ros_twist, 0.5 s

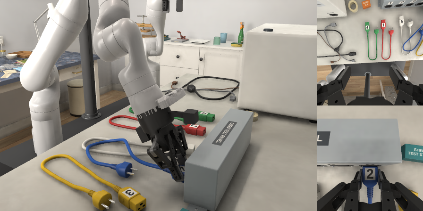R 610 -413 56, 50 3 -87, 6 -100 0, 33. L 375 -29 376, 0 0 -100, 0 -100 0, 85. Camera 868 -933 414, -48 80 -34, 86 52 1

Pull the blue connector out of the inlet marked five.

right_twist: {linear: {x: -0.033, y: -0.002, z: -0.004}, angular: {x: 0.00, y: 0.04, z: 0.00}}
right_gripper: {position: 0.000}
left_twist: {linear: {x: 0.000, y: 0.000, z: 0.000}, angular: {x: 0.00, y: 0.00, z: 0.00}}
left_gripper: {position: 0.085}
